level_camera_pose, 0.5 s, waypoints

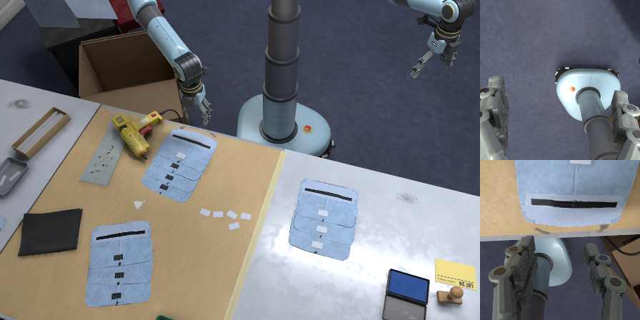R -193 1067 889, 0 100 1, -94 -1 33, 55. L 558 952 956, 0 100 0, -90 0 -44, 104. Camera 1931, -4 83 55, 100 5 0
R452767472500600501406499533055 L639738489500600500410500456104

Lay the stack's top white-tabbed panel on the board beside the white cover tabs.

R445769472500600501408499540055
